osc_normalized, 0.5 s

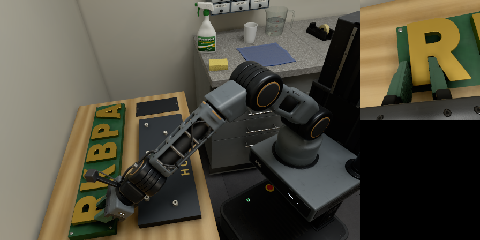R 733 -48 912, 72 -26 -65, -34 -94 0, 27. Base. Camera 654 380 1523, -29 -70 -65, -89 45 -9

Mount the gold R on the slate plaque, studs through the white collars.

[-0.053, -0.029, 0.234, 0.001, -0.026, 0.001, 0.99, 0.000, 0.000, 0.000]
